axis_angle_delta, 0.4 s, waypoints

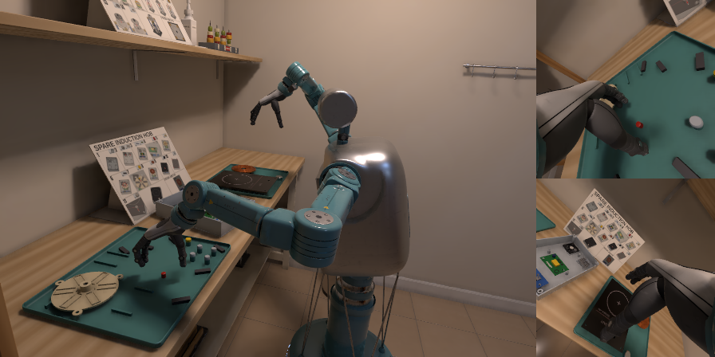R 425 -121 330, 0 0 -100, 100 0 0, 96, tips 15 -12 123, 21 106 124, 4 106 125. L 506 494 53, 0 0 -100, -97 -26 0, 84, tips 16 3 124, 24 -95 125, 6 -97 125. Base. Camera 82 1102 529, 24 -92 -32, -96 -27 6

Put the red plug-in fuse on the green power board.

right position: 0.0 0.0 0.0
left position: 0.0 0.0 -1.1; gripper: 4.8; thumb: 0.0 -2.1 0.0; index: 0.0 1.9 0.0; middle: 0.0 1.8 0.0
base: 0.0 0.0 0.0
